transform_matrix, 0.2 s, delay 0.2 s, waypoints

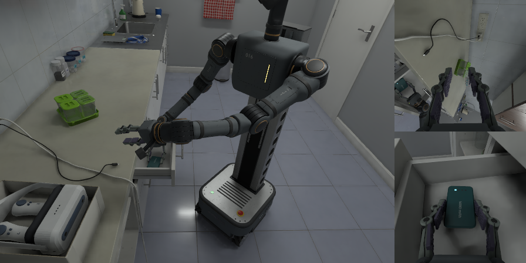R 442 -331 605, 69 45 -57, 55 -84 1, 61. L 707 -136 1033, 31 -86 -40, 30 -31 90, 36. Camera 1022 441 1537, -61 -51 -60, -67 74 6
right matrix: 0.471 0.549 0.691 0.442 0.316 -0.836 0.449 -0.331 0.824 0.006 -0.567 0.605; gripper: 0.061
left matrix: 0.902 0.302 0.309 0.707 0.400 -0.313 -0.861 -0.136 -0.164 0.900 -0.403 1.033; gripper: 0.036

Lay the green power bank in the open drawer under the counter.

right matrix: 0.465 0.551 0.693 0.441 0.326 -0.834 0.444 -0.331 0.823 0.019 -0.568 0.602; gripper: 0.052
left matrix: 0.899 0.308 0.311 0.707 0.403 -0.307 -0.862 -0.136 -0.170 0.901 -0.400 1.033; gripper: 0.035
